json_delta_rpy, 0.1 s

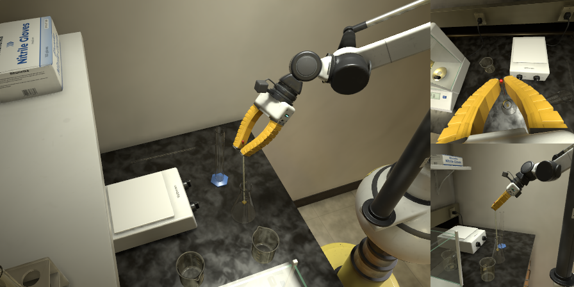R 180 536 1212, -19 67 -72, 96 27 0, 7. Camera -352 789 1860, 65 -22 -73, -33 -94 0

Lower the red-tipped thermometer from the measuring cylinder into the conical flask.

{"arm": {"position": {"x": 0.1, "y": 0.0, "z": -10.8}, "grip": 0.02}}
